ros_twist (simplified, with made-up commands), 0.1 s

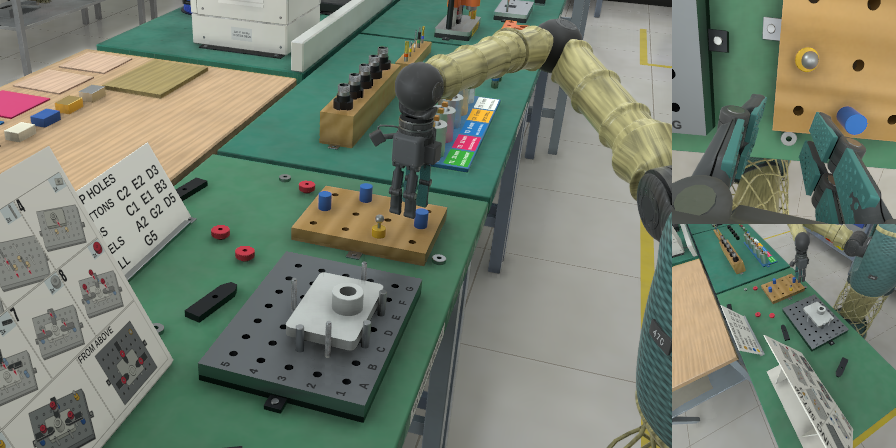R 503 -424 130, 0 0 -100, -61 -79 0, 45. Base. Camera 842 889 815, -13 -87 -48, -99 13 3

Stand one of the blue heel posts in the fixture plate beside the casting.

twist: {linear: {x: -0.078, y: -0.112, z: -0.024}, angular: {x: -0.05, y: 0.02, z: -0.45}}
gripper: {position: 0.045}
cmd_vel: {linear: {x: 0.000, y: 0.000}, angular: {z: 0.00}}
